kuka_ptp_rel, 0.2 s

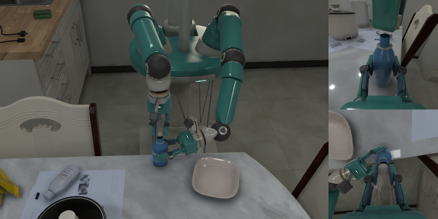R joints -8 64 43 -21 74 -158, 668 -143 152, 5 1 -100, -16 -99 -2, 26. L joints -5 94 40 82 57 47, 676 -149 59, 24 -96 -14, -97 -24 -1, 40. Torso joints 537. Camera 1466 -173 849, -79 4 -61, 6 100 0

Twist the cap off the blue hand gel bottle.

R: PTP_REL {A1 -0.13, A2 -0.21, A3 -0.28, A4 0.05, A5 0.50, A6 -0.05}
R: GRIP(0.0)
L: PTP_REL {A1 0.01, A2 0.10, A3 -0.22, A4 -0.19, A5 0.08, A6 0.69}
L: GRIP(30.6)
